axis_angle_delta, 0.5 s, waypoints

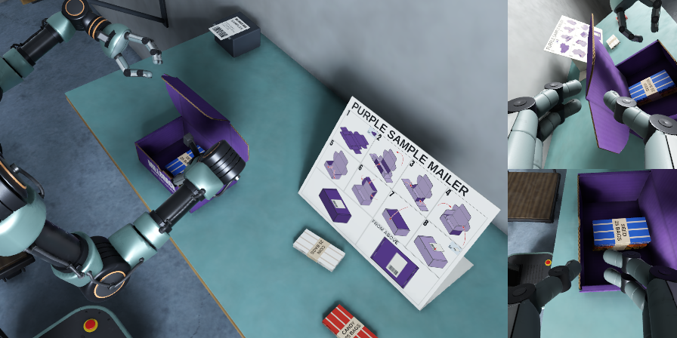R 487 -95 135, 2 66 -75, 100 0 2, 24, tips 0 -21 145, 12 20 146, -12 20 147. L 570 154 262, 29 -90 -33, -72 2 -69, 23, tips 0 21 145, 12 -20 146, -12 -19 147. Base. Camera 63 -839 1150, 42 49 -77, 76 -65 0

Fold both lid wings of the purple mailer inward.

right position: 8.8 -7.8 7.7; rotation: -0.93 -0.27 -0.24 13.5; thumb: 0.0 0.0 0.0; index: 0.0 0.0 0.0; middle: 0.0 0.0 0.0
left position: 3.4 2.8 -1.5; rotation: 0.58 0.71 0.40 40.6; gripper: 2.4; thumb: 0.0 0.0 0.0; index: 0.0 0.0 0.0; middle: 0.0 0.0 0.0
base: 0.0 0.0 0.0
